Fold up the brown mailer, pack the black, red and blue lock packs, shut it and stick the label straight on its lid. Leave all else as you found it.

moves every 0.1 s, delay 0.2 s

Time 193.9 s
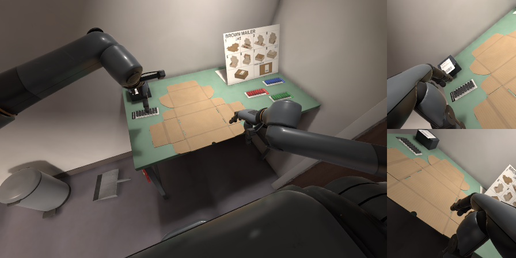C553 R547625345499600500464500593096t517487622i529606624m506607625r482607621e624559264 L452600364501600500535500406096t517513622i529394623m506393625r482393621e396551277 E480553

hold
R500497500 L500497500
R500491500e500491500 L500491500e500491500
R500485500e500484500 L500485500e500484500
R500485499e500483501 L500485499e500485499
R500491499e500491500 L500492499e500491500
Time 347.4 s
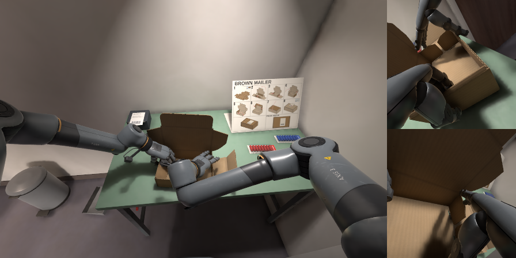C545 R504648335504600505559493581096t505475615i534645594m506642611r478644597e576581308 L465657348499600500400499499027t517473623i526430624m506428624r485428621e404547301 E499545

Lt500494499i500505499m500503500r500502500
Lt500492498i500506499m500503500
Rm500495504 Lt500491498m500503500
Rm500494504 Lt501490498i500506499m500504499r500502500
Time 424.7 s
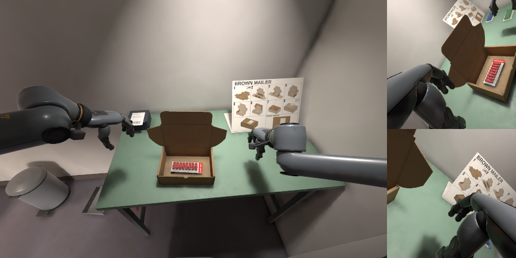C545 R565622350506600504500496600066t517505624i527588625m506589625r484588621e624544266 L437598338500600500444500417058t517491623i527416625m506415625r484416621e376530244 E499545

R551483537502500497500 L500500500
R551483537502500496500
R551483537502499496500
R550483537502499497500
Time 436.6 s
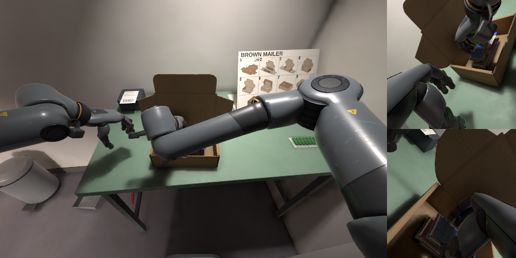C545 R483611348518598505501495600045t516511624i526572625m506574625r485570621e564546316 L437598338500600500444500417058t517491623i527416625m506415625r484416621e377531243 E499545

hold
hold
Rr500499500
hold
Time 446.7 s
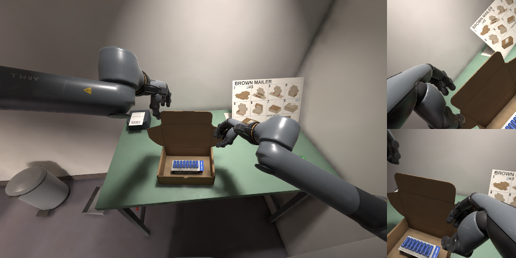C545 R524603342443582503501497600026t517527623i526569624m506571624r485573621e617591258 L475580357501600508479508403050t517486623i527420625m506420625r484419621e396512278 E499545

R507500546 L544502508502492499500e542493527
R493508545 L545502509502492499500e545493524
R485516535 L542500507502492499500e543496520
R488512518 L525499503
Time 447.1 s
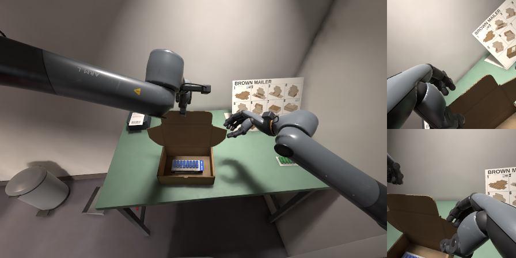C545 R532601356429571502500497600034t517521623i526572625m506572625r485573621e619589258 L495581360500599512492512401050t517486623i527420625m506420625r484419621e413508292 E499545

L508499499501499500500
R497500498
hold
hold
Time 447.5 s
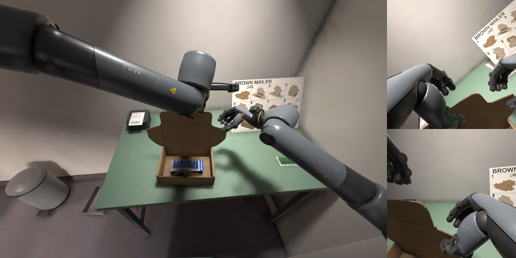C545 R528605365429571502500497600035t517521623i526572625m506572625r485573621e613592265 L506581362500599513499513401050t517486623i527420625m506420625r484419621e425508297 E499545

L500501501
R501501501 L500501501
R501500500
L499500500
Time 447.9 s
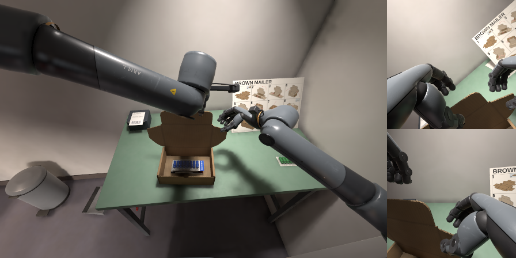C545 R528605365429571502500497600035t517521623i526572625m506572625r485573621e613593266 L506581362500599514499514401050t517486623i527420625m506420625r484419621e425508297 E499545

hold
hold
hold
L501500500e496508504
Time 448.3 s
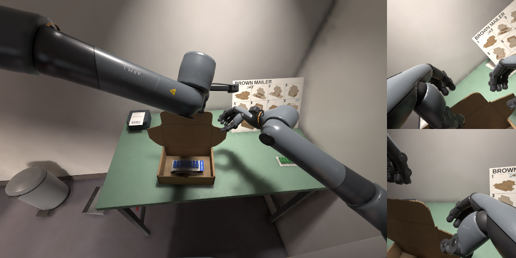C545 R528605365429571503500497600035t517521623i526572625m506572625r485573621e614593266 L506581362500599514499514401050t517486623i527420625m506420625r484419621e425508297 E499545

R500500500 Le489523511
Le485534514
Le486538514
L499501500e488539513
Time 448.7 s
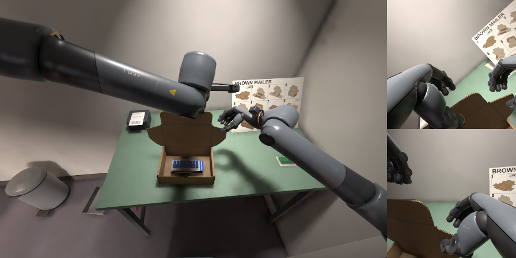C545 R528605365429571503500497600035t517521623i526572625m506572625r485573621e613593266 L506581362500599514499514401050t517486623i527420625m506420625r484419621e423512300 E499545

Le491541512
Le494543511
Le498545510
L501501500e501544508
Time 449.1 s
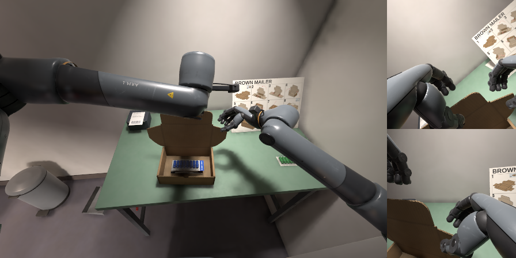C545 R529605365430571503500497600035t517521623i526572625m506572625r485573621e614592266 L506581362500599514499514401050t517486623i527420625m506420625r484419621e418529305 E499545

Le504545506
Le507547504
Le510545502
Le514545500
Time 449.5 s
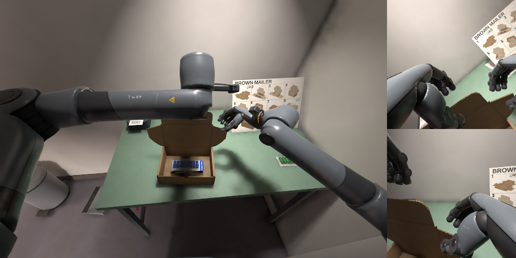C545 R529605365430571503500497600035t517521623i526572625m506572625r485573621e614593266 L506581362500599514499514401050t517486623i527420625m506420625r484419621e417549308 E499545

L501500499e517544498
Le516535497
hold
hold
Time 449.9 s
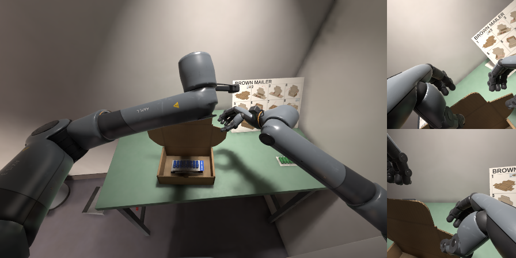C545 R529605365430571503500497600035t517521623i526572625m506572625r485573621e614593266 L506581362501599514499514401050t517486623i527420625m506420625r484419621e423569309 E499545

L500500500
hold
hold
R494506501 L500508501
R484514502499500500500 L501520502
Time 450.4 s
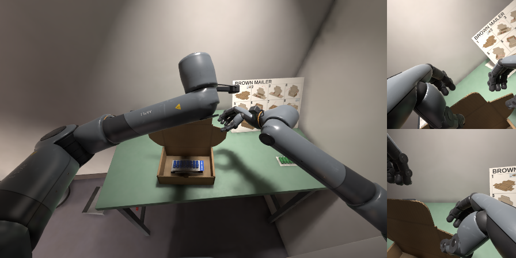C545 R529605365429571503500497600035t517521623i526572625m506572625r485573621e614593266 L506581363500599514499514401050t517486623i527420625m506420625r484419621e425573308 E499545

R478519503 L500528503
R478520503 L500529503
R482516502 L500520502
R488511501500500500500
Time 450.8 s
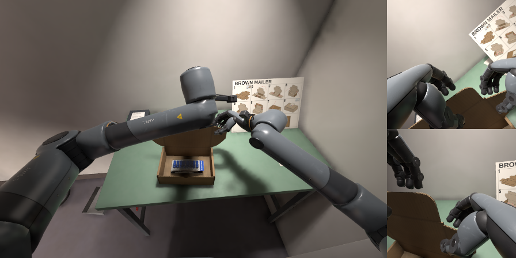C545 R522612366429571502500498600035t517521623i526572625m506572625r485573621e610597268 L506590363500599514499514401050t517486623i527420625m506420625r484419621e424576307 E499545

R494506499
hold
hold
hold
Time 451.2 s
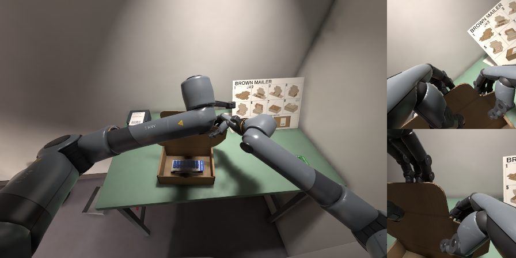C545 R517616366429571502500498600035t517521623i526572625m506572625r485573621e605601270 L507593364500599514499514401050t517486623i527420625m506420625r484419621e424579306 E499545

hold
hold
L500499499
R500499499
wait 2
Rt500501500i500499500m500499500r500499500
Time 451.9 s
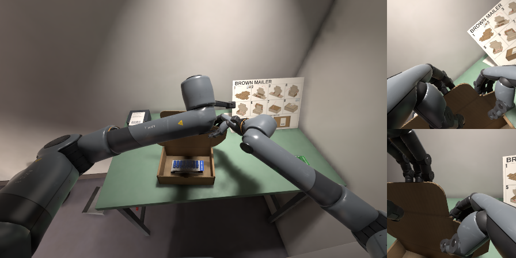C545 R517616366429571502500498600035t517521623i526572625m506572625r485573621e606601269 L507593364500599514499514401050t517486623i527420625m506420625r484419621e424579306 E499545

Rt500505500i500496500m500495500r500495500
hold
Rt500504500i500496500m500495500r500495500 L500500499
Rt500504500i500496500m500495500r500495500
Ri500496500m500495500r500495500
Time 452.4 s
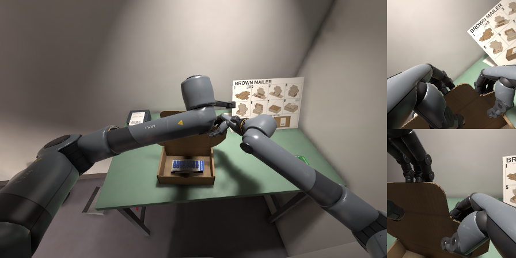C545 R517616366429571502500498600026t517525623i526569625m506568625r486568621e606601269 L507593364500599514499514401050t517486623i527420625m506420625r484419621e424579306 E499545

Rt500504500i500496500m500495500r500495500
Rt500504500i500496500m500495500r500495500
Rt500504500i500495500m500495500r500495500
Rt500504500i500495500m500495500r500495500
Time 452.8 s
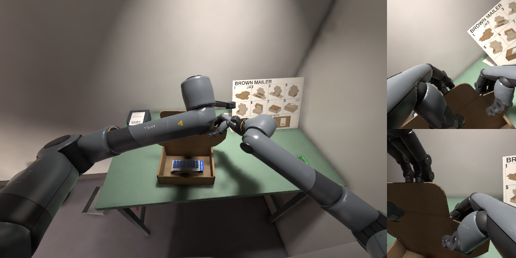C545 R517616366429571502500498600017t517529624i525564625m506561625r486562621e606601269 L507593363500599514499514401050t517486623i527420625m506420625r484419621e424579306 E499545

Rt500504500i500495500m500494500r500495500
Rt500504500i500495500m500494500r500495500
Rt500504500i500495500m500500499r500495500
Rt500504500i500495500
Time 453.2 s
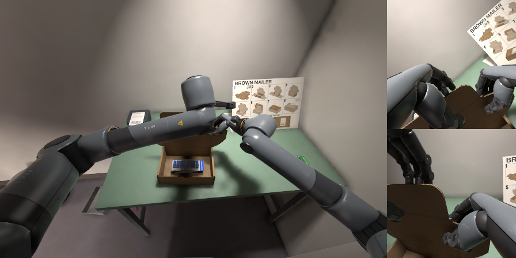C545 R517616366429571502500498600006t517534624i524558625m506555625r487556621e606601269 L507593363500599514499514401050t517486623i527420625m506420625r484419621e424579306 E499545

Rt500502500m500499500r500497500
Rt501511496i500494497m500494499r500497499
Rt502522491i499489495m500491497r500496498
Rt503528487i499486493m500491496r500494498
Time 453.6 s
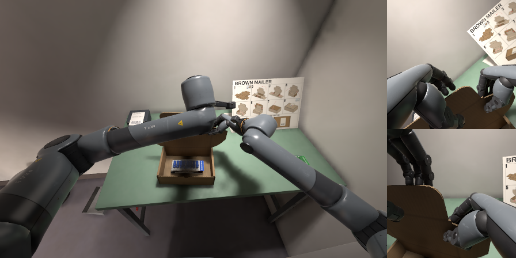C545 R517616366429571502500498600001t517536624i524553625m506555625r487553622e606601269 L507593363500599514499514401050t517486623i527420625m506420625r484419621e424579306 E499545

Rr500495498
Ri499485493m500491495
hold
hold
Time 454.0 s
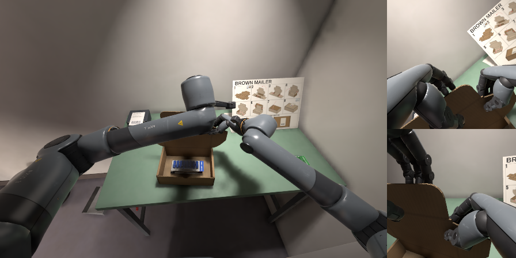C545 R517616366430571502500498600000t517539623i524553624m506552625r487551621e606601269 L507593363500599514499514401050t517486623i527420625m506420625r484419621e424579306 E499545

R500502500t504527487 L500505498
R500503500 L500509496
R500505500 L499505493
R500506500 L499500490
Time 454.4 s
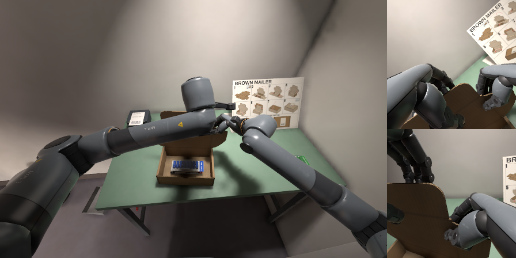C545 R517616366429571502500498600000t517539623i524553624m506552624r487551621e605601269 L507595363500599514499514401050t517486623i527420625m506420625r484419621e424579306 E499545

L500499487503499500500
L500501485505499500500
R500506500 L500504483506500500500
L500507481507501500500
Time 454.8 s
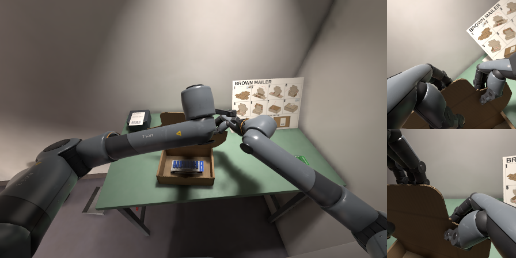C545 R517616366429571502500497600000t517539623i524552624m506552624r487551621e605601270 L506595358500599517500517401051t517486623i527419625m506419625r484418621e422581305 E499545

Ri499487494m500492496 L501511481507501500500r500502500e493505495
L501515482507500500500r500503500
Ri499490495 L500520485507500501500i500504500m500503500
L500524488506500501500i500505500m500504500
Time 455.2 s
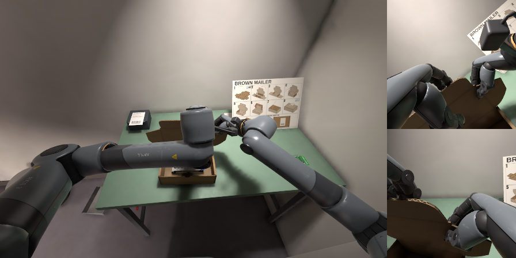C545 R517616366429571502500497600000t516537623i524549623m506552624r487552621e606601270 L507598351501596528500528404053t517486623i527417625m506417625r484418621e419583303 E499545

R500505504 L500527492506500500500
L499528496506500500500i500505500
L499529500505500501500m500504499r500499500
L499529503505500501500e497506495
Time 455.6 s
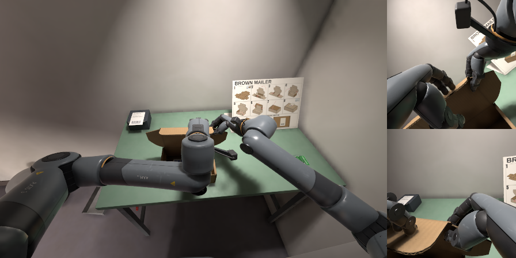C545 R517616366429571502500497600000t516537623i524550623m506552624r487552621e606601270 L507605346501591540500540409051t517487623i527419625m506418625r484420621e417587300 E499545

L499527506505500500500e497504496
L499524508504500500500m500503500e498504496
L499517507502500500500m500499501
Lm500498501
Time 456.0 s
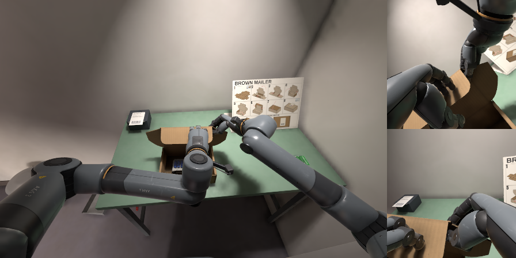C545 R517616366429571502500497600000t516538623i524551623m506552624r487552621e606601270 L507615347500587549500549413049t517487623i527419625m506422624r484419621e416590297 E499545

hold
Li500501500m500498500
Rt506528488m500491496
hold
Rt504521492i499492497m500493497r500496498 L500502502t500497500i500504500m500502500r500503500
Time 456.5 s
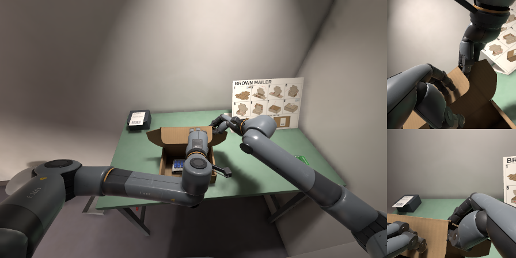C545 R517616367429571502500497600000t516538623i524551623m506552624r487552621e605601270 L507617348501586551500551414049t517487623i526421625m506421624r484419621e416591297 E499545

Rt501507498i500497499m500497499r500498499 L500492499495500501500t500495500i500505500m500504500r500505500
Rt500499500i500500499m500500499r500501500 L500481496491500500500r500505500
Rt499499500i500501500m500501500r500501500 L500474498490500500500t500496500i500504500m500504500r500505500
Rt499498500i500502500m500502500r500502500 L499470502490500500500t500496500m500504500r500505500e504488509
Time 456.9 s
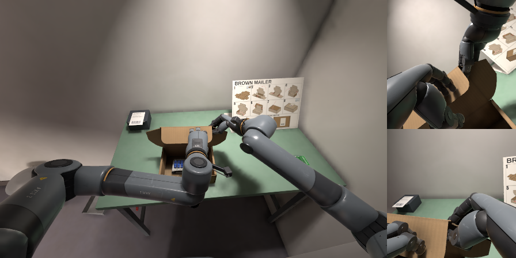C545 R517616367429571502500497600000t517538623i524552624m506553625r487553621e605601270 L507616347500587549500549413044t517484623i526424625m506422624r485422621e416591297 E499545

R500500500t500498499i500502500m500502500r500502500 L496462502491499500500i500502500m500504500e503483511
R500495500t500495499i501506500m500508500r499507500 L489456501492499501500t500499500m500500501e499484508
Rt500490500i501513501m500512500r499512500 L472467500495500501500t500491499i500506499m500502500e481488496
R501497499t500488501i501515501m500512500r499515500 L455483500498500500500t500499500i500501500m500500501
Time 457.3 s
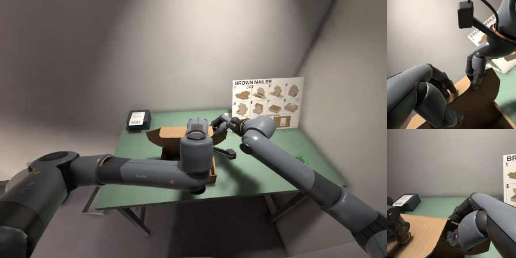C545 R517617366429571502500498600003t516535623i524554624m506555625r487556621e605601269 L506602346501593536500536407035t517480623i526428624m506427624r485428621e417586300 E499545

R507496499i501511501m500510500r499509500 L447494502t500493499i500504499m500503499
R515494500r500505500 L447498504499500498500t500503501i500497501m500501500
R520493500i500502500 L451503509498501494500e452491456
R521493499i500501500 L457507513496502489500
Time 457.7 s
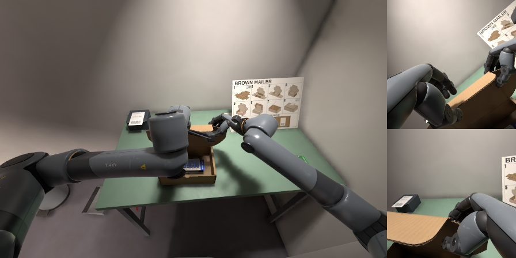C545 R519615366429571502500498600029t516524624i526569625m506569625r485570621e607600269 L489593346500595531500531405029t517475623i526431624m506428625r485428621e403582293 E499545

R521493499 L463509514494502485500i500499500
R520493500 L467510514494502483500
R519493500 L469511515494503483500
R520493500 L471511516494503483500
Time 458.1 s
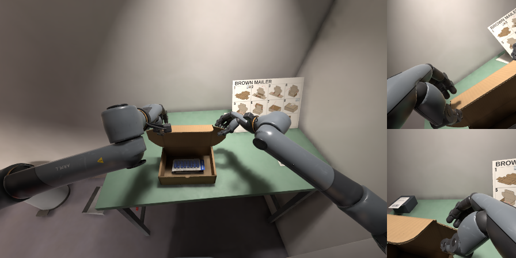C545 R527612366429571502500498600033t516522624i526571625m506572625r485572621e612595266 L470595351516596525502525403032t517478624i526429625m506429625r485428621e384578273 E499545

R521493500 L472511517494502483500
R519494500 L472512518494502483500
R511496500 L471512518494503482500
L470512517493503482500
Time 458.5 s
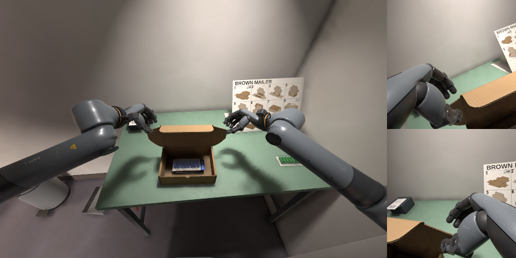C545 R536609366429571502500498600033t516522624i526571625m506572625r485572621e616590263 L458600357541590515502515401032t517478624i526429625m506429625r485428621e378574259 E499545

R500500500 L470511517493502483500
L473511516494501484500
L485506510497501490500
L496502503
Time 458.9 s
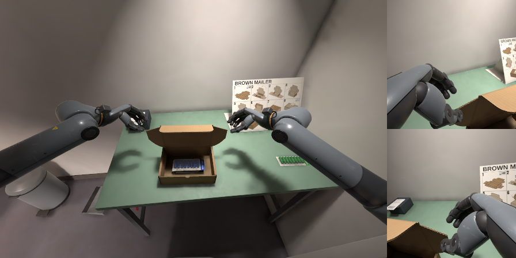C545 R539608366429571502500498600033t516522624i526571625m506572625r485572621e618589262 L446605364564577504500505400032t517478624i526429625m506429625r485428621e376571256 E499545

hold
hold
hold
R493506503500498500500t501504500i500497500m500497500r500496500 L507508497500498500500t500496500i500503500m500503500r500503500
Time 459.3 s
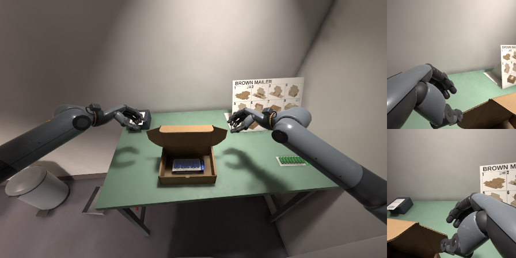C545 R539608366430571502500498600033t516522624i526571625m506572625r485572621e617589262 L442606367571571501500502400032t517478624i526429625m506429625r485428621e377573257 E499545

R487512506501496500500i500498500m500499500 L514515494501497500500t500495499i500502500m500501500r500504500
R485514505t501513497i499493498m500497499 L518518494501497500500t501488497i499506499m500503499
R485515502501499500500t500502500i500498500m500499500 L518517496t500498500i500502500m500501500
R485515500t500507498i500495499m500497499 L519517498t500493499i500505499m500503500e506514505
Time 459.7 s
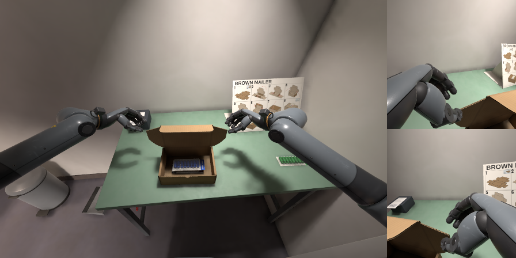C545 R536610367429571500497497600028t517524624i526569625m506570625r485569621e616590264 L445609366571571503502503400027t517475624i526431625m506431625r485431621e377574256 E499545

R486514500t500496501i500502501m500499500 L518517500t499505501i500499500m500501500
R489511500 L513513501
R492508500m500500501 L508508500
R497504500500500500500 L503503500
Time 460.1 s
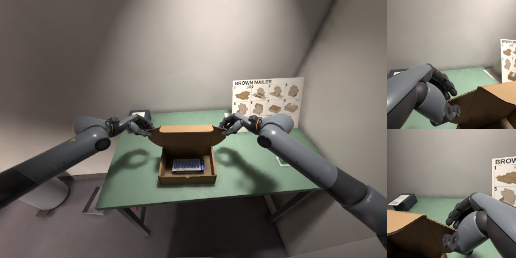C545 R530617368429571500496497600019t517531622i525565624m506568624r486568621e612595266 L453617365570571505504503400018t517469623i525435624m506433624r486432621e379580257 E499545

L501501500
hold
hold
Rt500502500i500497500m500497500r500496500 Lt500498500i500501500m500502500r500503500
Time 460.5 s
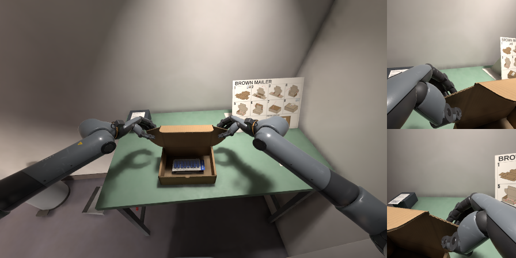C545 R528619368429571500496497600024t517527623i525567625m506568625r486568621e611597266 L455619365571571505504503400024t517474623i525433624m506433624r486432621e380583258 E499545

Rt500504500i499494500m500495500r501494500 Lt500496500i500503500m500504500r500505500
Rt500504500m500494500r501494500 Lt500496500i500504500r500505500
Rt500504500i499494500m500494500r501494499 Lt500496500i500504500m500504500r500505500
Rt500503500i499494500m500494500r501494499 Lt500497500i500504500m500504500r500505500
Rt500503501i499494500m500494500r501494500 Lt500497500i500504500m500504500r500505500
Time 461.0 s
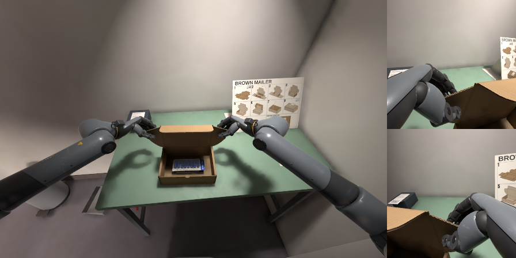C545 R528619368429571500496497600016t517530623i525562625m506563625r486562621e611597266 L455619365571571505504503400018t517471623i525435624m506436624r486437621e380583258 E499545

Rt500504500i499494499m500494499 Lt500497500i500504500m500504500r500506500
Rt499505500i499494500m500494500r500495500 Lt500497500i500504500m500504500r500506500
Rt499506500 Lt500496500i500504500m500504500r500506500
Rt500505500i500498500m500497500 Li500504500m500504500
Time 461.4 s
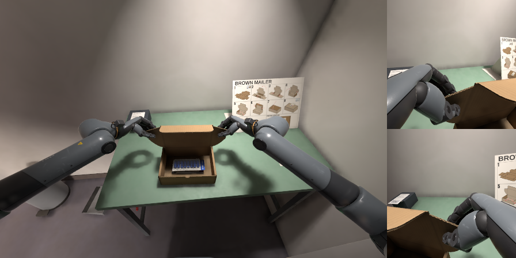C545 R528619368429571500496497600005t517534624i524555625m506556625r487555621e611597266 L455619365570571505504503400010t517467623i525440624m506441624r487443621e380583258 E499545

Rt501510496i499493497m500497498r500495500 Lt500496500i500504500m500504500
R499500500t503521491i499487494m500494496 Lt500501500i500504500m500504500r500501499
Rt504529486i499482491m500492495r500495498 Lt500496499i500502500m500501500r500502499
Rr500494497 Lt502485495i499507497m500503498r500503499
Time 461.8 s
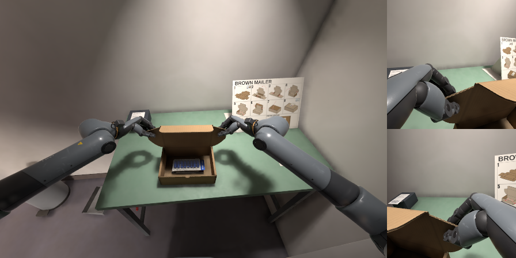C545 R528619368429571500496497600000t517537624i524553625m506553625r487552621e611597266 L455619365570571505504503400002t517464624i524445625m506446624r487448622e380583258 E499545

Rt504529486i499483492m500492496 Lt503474489i499512494m500505496r500504498
Rr500495498 Lt504472487i499514493m500507496r500505498
Li499515493m500508497
Lm500508497
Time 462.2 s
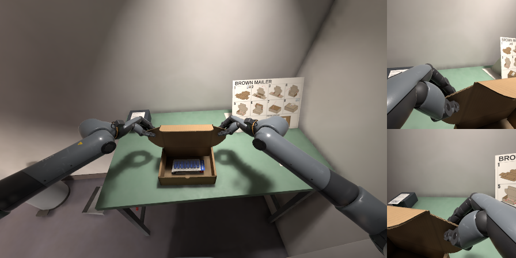C545 R528619368429571500496497600000t517538623i524552625m506551624r487550621e610597266 L455619365570571505504503400000t517461623i524447624m506447624r487448621e380583258 E499545

hold
hold
R500502496500507500500 L501502496500492500500
R500504493500515500500 L502504493500485499500
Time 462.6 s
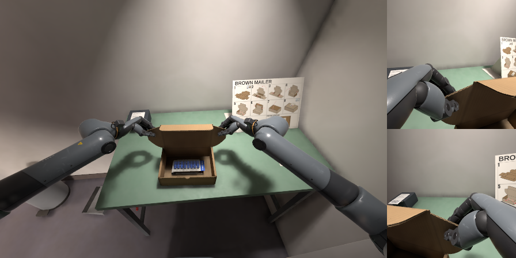C545 R528619368429571500496497600000t517538623i524552625m506552624r487550621e610597266 L455619365570571505504503400000t517461623i524447624m506448624r487449621e380583258 E499545

R499506490499518501500 L502506490499483499500
R498507491499518501500 L503507491499482499500
R497507494499518500500 L504507494499482499500
R497507495499518500500 L504507495499482499500
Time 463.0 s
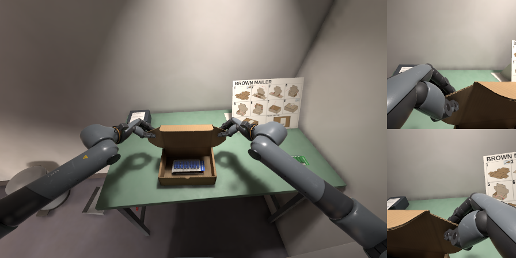C545 R528619366430570512514496599000t517538623i524552625m506552624r487551621e607604261 L455619364569570517521504402000t517461623i524447624m506448624r487449621e383592253 E499545

R496508494499518501500 L505507495499482499500
R495508493499518501500 L506507494499482499500
R495508494499518501500e473519491 L507507495499481499500e527526494
R494507496498518501500e473516494 L507507496499481499500e527522497
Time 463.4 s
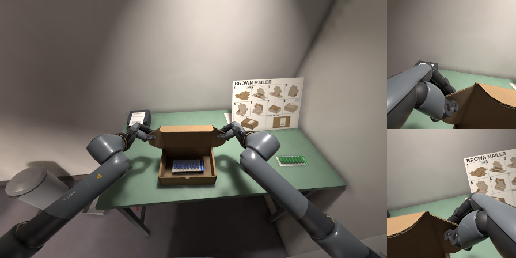C545 R527619364435569531539496592000t517538623i524552625m506552624r487551621e596615254 L456619362562570536546504411000t517461623i524447624m506448624r487448621e393606246 E499545

R493507496498518501500t505528487r500494497e471514496 L507507497498482499500
R493507496499518501500 L508507498498482498500
R493507496499518500500 L508506497499482498500
R492506496499518500500 L509506497499482499500
